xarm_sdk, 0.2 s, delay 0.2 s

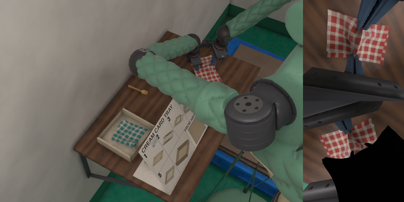R 640 -331 58, 9 15 -99, 86 -50 0, 3. L 685 -255 32, -12 -19 -97, -86 50 0, 3. Base. Camera -149 799 1534, 45 -39 -81, -66 -75 -1
right.set_servo_cartesian([640.4, -330.8, 57.9, 179.8, -9.8, 59.7])
right.set_gripper_position(22)
left.set_servo_cartesian([685.5, -255.0, 32.4, 179.7, -13.0, -120.2])
left.set_gripper_position(24)
base.move(0.0, 0.0, 0.0)

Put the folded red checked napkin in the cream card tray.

right.set_servo_cartesian([641.2, -330.5, 64.3, 180.1, -9.0, 59.7])
right.set_gripper_position(32)
left.set_servo_cartesian([687.2, -252.9, 59.2, 179.7, -9.4, -120.2])
left.set_gripper_position(35)
base.move(-0.1, -0.1, 0.0)
